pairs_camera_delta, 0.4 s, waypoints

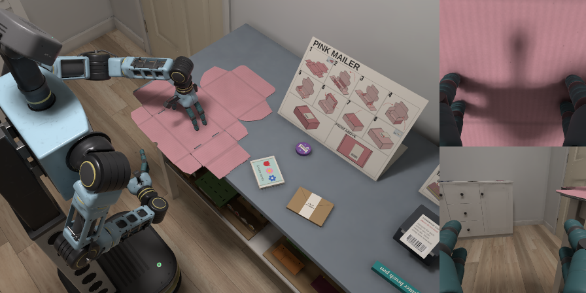R -327 63 1496, -55 -65 52, 83 -46 30, 112, tips 19 -66 131, 19 66 131, -19 66 131, -19 -66 131. L -113 -117 1556, 5 59 80, -65 -59 48, 112, tips 18 67 131, 19 -67 131, -19 -67 131, -19 67 131. Base. Camera 1981, -4 -60 -80

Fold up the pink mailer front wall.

R: position x=+0 y=-1 z=+0 thumb thumb_x=+0 thumb_y=+0 thumb_z=+0 index index_x=+0 index_y=+0 index_z=+0 middle middle_x=+0 middle_y=+0 middle_z=+0 ring ring_x=+0 ring_y=+0 ring_z=+0 | L: position x=-13 y=+11 z=-1 rotation rx=-0.7 ry=-0.9 rz=-0.1 grip=-8 thumb thumb_x=+1 thumb_y=-2 thumb_z=+1 index index_x=+0 index_y=+1 index_z=+0 middle middle_x=+0 middle_y=+2 middle_z=+1 ring ring_x=+0 ring_y=-2 ring_z=+1 | base forward=+0 left=+0 turn_left=+0.0
